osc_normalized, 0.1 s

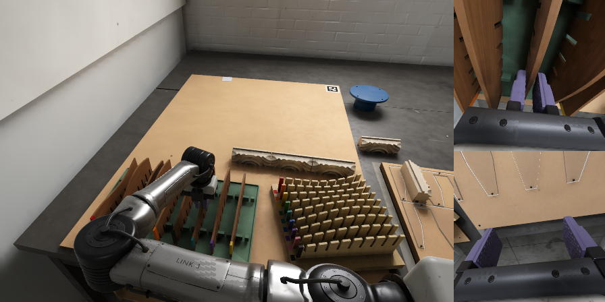R 379 -360 220, 0 0 -100, 0 -100 0, 94. L 381 545 95, 0 0 -100, 1 -100 0, 15. Camera -130 357 756, 75 16 -64, 20 -98 -1

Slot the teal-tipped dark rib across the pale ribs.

[0.000, 0.000, 0.000, 0.000, 0.000, 0.000, -1.00, 0.000, 0.000, 0.000, 0.000, 0.000, 0.000, 1.00]
